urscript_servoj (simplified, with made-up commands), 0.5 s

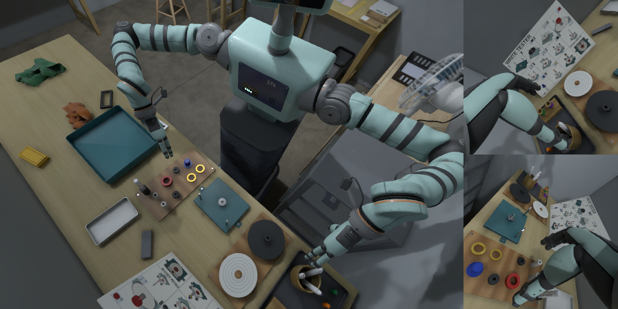R joints 61 77 -47 124 112 -67 14, 420 -171 223, 0 0 -100, 44 90 0, 81, tips 13 -10 103, 18 89 104, 3 90 105. L joints 9 98 15 117 115 -81 49, 425 380 310, -3 -3 -100, -99 15 3, 81, tips 13 10 103, 18 -89 104, 3 -90 105. Torso joints 260. Base. Camera 609 209 850, -41 -24 -88, -58 81 5
right: servoj([1.0578, 1.3478, -0.8122, 2.1622, 1.9618, -1.1750, 0.2392])
right: rq_move(0)
right: set_thumb([0.013, -0.010, 0.103])
right: set_index([0.018, 0.089, 0.104])
right: set_middle([0.003, 0.090, 0.105])
left: servoj([0.1513, 1.7024, 0.2687, 2.0482, 2.0093, -1.4176, 0.8539])
left: rq_move(0)
left: set_thumb([0.013, 0.010, 0.103])
left: set_index([0.018, -0.089, 0.104])
left: set_middle([0.003, -0.090, 0.105])
set_torso([0.260])
set_base([0.000, 0.000, 0.0000])

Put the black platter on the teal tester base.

right: servoj([1.0574, 1.3484, -0.8118, 2.1623, 1.9626, -1.1744, 0.2383])
left: servoj([0.5693, 1.6875, -0.3935, 2.1325, 1.7704, -1.1012, 0.7325])
